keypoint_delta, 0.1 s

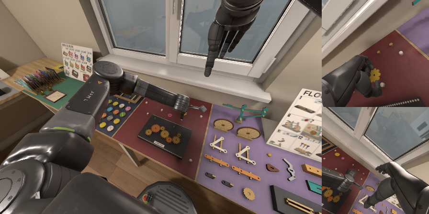R 136 143 299, 0 100 0, 40 0 92, 96, tips 15 -12 123, 21 106 124, 4 106 125, -13 107 122, -28 104 102. L 126 537 426, 1 100 1, -33 1 -95, 22, tips 16 -21 106, 17 -72 108, 6 -44 68, -10 -41 61, -22 -40 55. Camera 575, -2 74 67, 100 3 0

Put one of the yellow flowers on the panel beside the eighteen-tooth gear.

R500500500501501500501501500 L470497459503499502494500495t500499499i500502500m500500500r500500500l500500500
